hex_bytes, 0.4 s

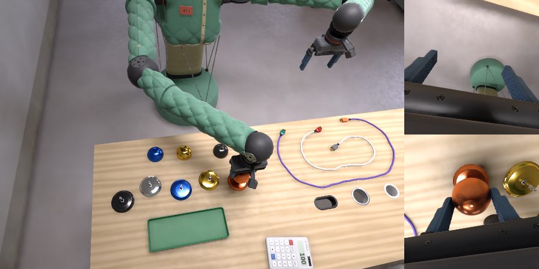R 208 824 321, 0 100 0, -98 0 -18, 62. L 506 668 721, 0 100 0, -98 0 -18, 110. Camera 901, 7 86 50, 100 -8 0

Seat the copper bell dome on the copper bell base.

8148008E98008007FF8257FB7FF7FF8008007FF000
